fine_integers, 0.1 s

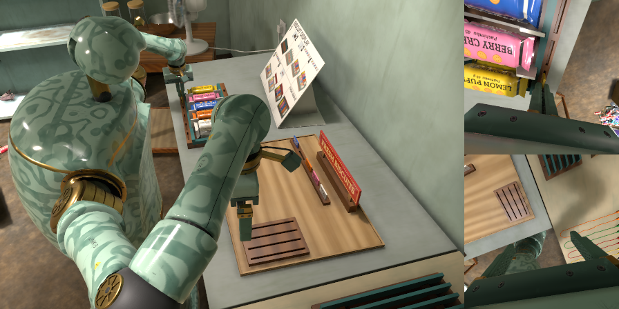R 370 -244 314, 0 0 -100, 0 -100 0, 110. L 196 594 72, -2 16 -99, -99 -12 0, 3. Base. Camera 335 -679 838, 4 75 -66, 100 -8 -3
37001,-24389,31402,31413,2,-20,11000,19628,59363,7215,-22660,20033,1861,281,0,0,0

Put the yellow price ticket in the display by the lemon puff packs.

37016,-24397,31397,31413,3,-15,11000,19617,59275,6691,-22654,20032,1858,35,2,0,-1
